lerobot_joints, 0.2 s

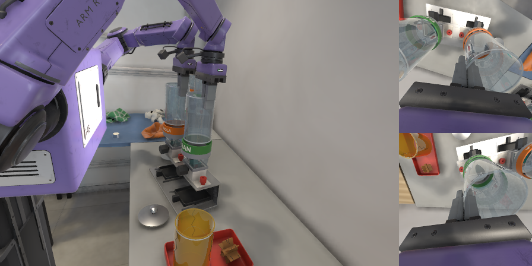R joints 148 -11 50 79 6 -86 64, 435 92 385, 0 0 -100, -27 96 0, 6. L joints 151 67 52 124 -23 -117 105, 384 267 385, 0 0 -100, -28 96 0, 6. Torso joints 777. Base. Camera 253 -525 538, 24 90 -36, 97 -22 8
{"right_j1.pos": 147.7, "right_j2.pos": -10.9, "right_j3.pos": 50.1, "right_j4.pos": 79.3, "right_j5.pos": 6.1, "right_j6.pos": -85.9, "right_j7.pos": 63.8, "right_grip.pos": 7, "left_j1.pos": 151.1, "left_j2.pos": 67.4, "left_j3.pos": 51.7, "left_j4.pos": 123.8, "left_j5.pos": -22.9, "left_j6.pos": -116.9, "left_j7.pos": 105.5, "left_grip.pos": 6, "t1.pos": 777.3, "forward.pos": 0.0, "left.pos": 0.0, "turn_left.pos": 0.0}

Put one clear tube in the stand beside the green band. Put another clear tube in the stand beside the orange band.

{"right_j1.pos": 147.6, "right_j2.pos": -10.8, "right_j3.pos": 50.0, "right_j4.pos": 79.9, "right_j5.pos": 5.7, "right_j6.pos": -85.1, "right_j7.pos": 63.4, "right_grip.pos": 0, "left_j1.pos": 150.7, "left_j2.pos": 67.6, "left_j3.pos": 51.5, "left_j4.pos": 124.2, "left_j5.pos": -23.7, "left_j6.pos": -116.4, "left_j7.pos": 105.3, "left_grip.pos": 0, "t1.pos": 777.5, "forward.pos": 0.0, "left.pos": 0.0, "turn_left.pos": 0.0}
